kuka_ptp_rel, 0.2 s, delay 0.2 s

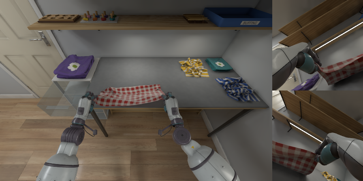R joints 3 35 -23 122 -82 -31 102, 594 -187 932, 89 7 -44, 44 3 90, 0, tips 21 49 154, 31 64 155, 6 62 153. L joints -5 17 4 120 14 2 4, 594 274 932, 89 -9 -45, -44 4 -90, 0, tips 18 -50 153, 32 -62 155, 5 -64 154. Torso joints 522. Base. Head 0 49. Camera 162 0 1494, 66 0 -75, 0 -100 0

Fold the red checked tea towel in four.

R: PTP_REL {A1 2.66, A2 3.68, A3 -1.53, A4 3.18, A5 12.16, A6 -3.73, A7 -8.32}
L: PTP_REL {A1 1.30, A2 1.04, A3 0.65, A4 2.99, A5 0.85, A6 -7.59, A7 0.96}
L: SET_thumb({thumb_x 0.0, thumb_y 0.3, thumb_z 1.0})
